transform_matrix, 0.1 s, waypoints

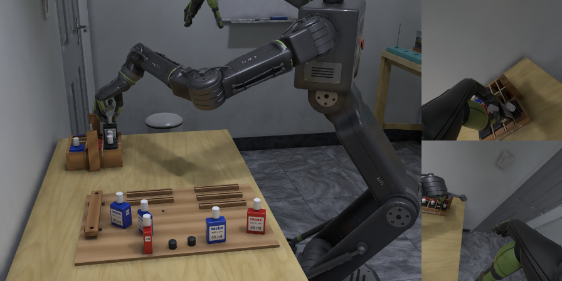R 424 52 386, 0 0 -100, 100 0 0, 96, tips 15 -12 123, 21 106 124, 4 106 125, -13 107 122, -28 104 102. L 630 327 123, 2 2 -100, -86 -51 -3, 8, tips 15 -35 124, 24 -58 126, 7 -58 126, -10 -43 56, -22 -41 51. Base. Camera -165 1526 611, 33 -87 -37, -93 -36 0
right matrix: 0.000 1.000 -0.001 0.424 1.000 0.000 -0.002 0.052 -0.002 -0.001 -1.000 0.386; gripper: 0.096; thumb: 0.015 -0.012 0.123; index: 0.021 0.106 0.124; middle: 0.004 0.106 0.125; ring: -0.013 0.107 0.122; little: -0.028 0.104 0.102
left matrix: 0.514 -0.858 0.019 0.630 -0.858 -0.514 0.022 0.327 -0.009 -0.028 -1.000 0.123; gripper: 0.008; thumb: 0.015 -0.035 0.124; index: 0.024 -0.058 0.126; middle: 0.007 -0.058 0.126; ring: -0.010 -0.043 0.056; little: -0.022 -0.041 0.051
base: 0.000 0.000 0.000

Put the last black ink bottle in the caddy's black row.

right matrix: 0.000 1.000 0.000 0.424 1.000 0.000 -0.001 0.052 -0.001 0.000 -1.000 0.385
left matrix: 0.510 -0.860 0.030 0.629 -0.860 -0.509 0.013 0.327 0.004 -0.033 -0.999 0.112; gripper: 0.000; thumb: 0.016 -0.047 0.121; index: 0.023 -0.052 0.124; middle: 0.006 -0.051 0.123; ring: -0.010 -0.044 0.056; little: -0.021 -0.041 0.051
base: 0.000 0.001 0.000
